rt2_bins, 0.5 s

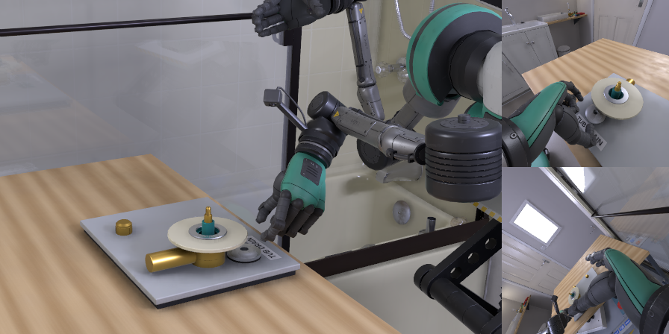R 344 -364 326, 50 86 -13, 85 -51 -11, 96, tips 15 -12 123, 21 106 124, 4 106 125, -13 107 122, -28 104 102. L 526 -14 59, 52 -15 -84, -28 -96 -1, 34, tips 15 -13 110, 15 -81 111, 6 -44 74, -10 -40 66, -21 -39 60. Camera 968 1064 588, -34 -87 -34, -94 35 4

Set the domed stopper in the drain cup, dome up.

0 128 128 128 128 128 128 0 128 128 128 128 128 128 128 128 128 128 128 128 128 128 128 145 125 106 128 128 128 165 128 128 128 128 128 128 128 128 128 128 128 128 128 128 128
